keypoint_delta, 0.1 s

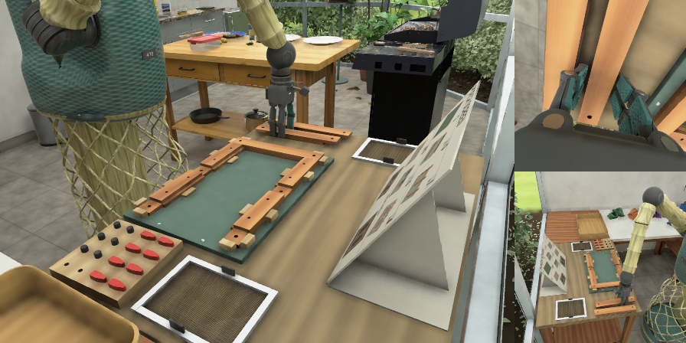R 54 466 1144, -1 100 0, -49 -1 -87, 52. Base. Camera 493, -3 48 88, 100 5 0

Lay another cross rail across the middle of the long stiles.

R499506501501500500501501500 B500500500
